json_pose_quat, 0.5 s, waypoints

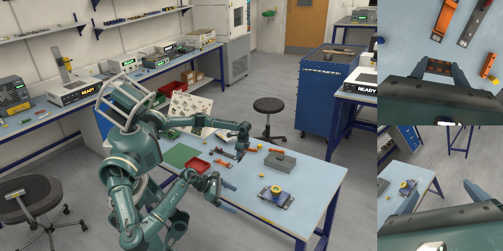R 536 -221 1071, 82 6 -57, 8 -100 0, 110. L 526 338 874, -16 5 -99, 32 95 0, 57. Base. Camera 620 -1006 1883, -24 83 -50, 97 22 -12
{"right": {"position": [0.536, -0.221, 1.071], "rotation": [0.017, -0.886, -0.035, -0.463], "gripper": 0.110}, "left": {"position": [0.526, 0.338, 0.874], "rotation": [0.083, -0.161, -0.983, -0.013], "gripper": 0.057}, "base": [0.000, 0.000, 0.000]}

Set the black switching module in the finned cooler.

{"right": {"rotation": [0.023, -0.883, -0.033, -0.467]}, "left": {"position": [0.525, 0.336, 0.884], "rotation": [0.074, -0.420, -0.904, -0.033], "gripper": 0.051}}
